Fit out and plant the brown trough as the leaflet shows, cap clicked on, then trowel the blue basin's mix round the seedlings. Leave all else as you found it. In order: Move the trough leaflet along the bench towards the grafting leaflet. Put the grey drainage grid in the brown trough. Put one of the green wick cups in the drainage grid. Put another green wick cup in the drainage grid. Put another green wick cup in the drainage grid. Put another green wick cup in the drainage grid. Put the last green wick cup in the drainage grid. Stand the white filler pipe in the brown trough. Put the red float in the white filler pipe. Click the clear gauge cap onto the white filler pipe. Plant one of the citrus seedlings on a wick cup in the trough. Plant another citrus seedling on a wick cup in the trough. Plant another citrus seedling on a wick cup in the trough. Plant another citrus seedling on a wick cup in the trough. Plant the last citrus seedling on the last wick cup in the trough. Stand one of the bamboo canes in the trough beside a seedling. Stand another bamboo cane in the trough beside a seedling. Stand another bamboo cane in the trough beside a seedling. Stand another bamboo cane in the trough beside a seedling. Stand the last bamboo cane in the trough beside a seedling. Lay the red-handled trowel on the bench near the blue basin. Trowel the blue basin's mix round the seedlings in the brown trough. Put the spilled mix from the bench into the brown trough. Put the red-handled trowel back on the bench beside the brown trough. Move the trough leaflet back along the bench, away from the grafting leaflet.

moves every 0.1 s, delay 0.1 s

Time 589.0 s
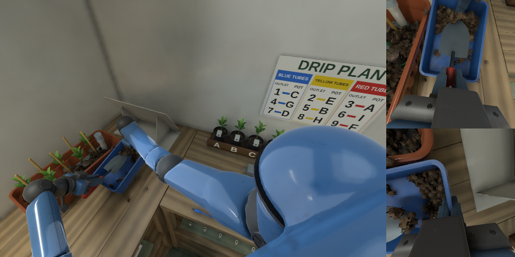C543 R421673403493596527547479586008e480614329 L393668352532573561588501452021e418638251

L501499499
hold
hold
hold
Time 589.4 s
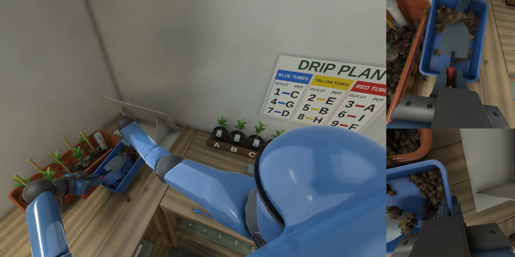C543 R421673403493596527547479586008e480614329 L393668352532573560588501452021e418638251

hold
hold
hold
hold
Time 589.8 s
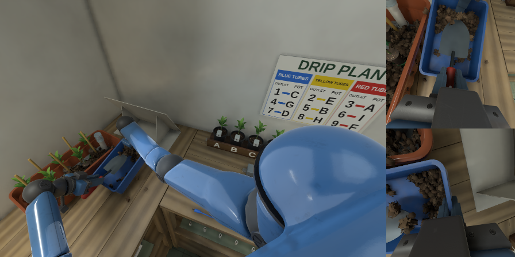C543 R421673403493596527547479586008e480614329 L393668352532573560588501452021e418638251

hold
hold
hold
hold
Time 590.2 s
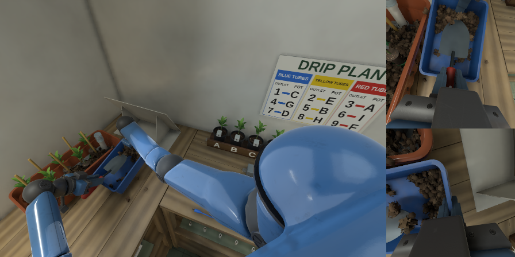C543 R421673403493596527547479586008e480614329 L393668352532573560588501452021e418638251

hold
hold
hold
hold
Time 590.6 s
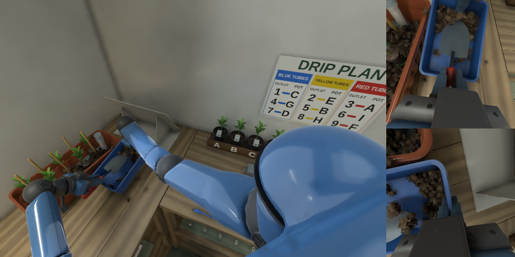C543 R421673403493596527547479586008e480614329 L393668352532573560588501452021e418638251

hold
hold
hold
hold
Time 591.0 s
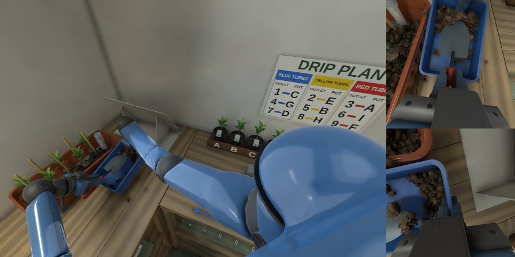C543 R421673403493596527547479586008e480614329 L393668352532573560588501452021e418638251

hold
hold
hold
hold
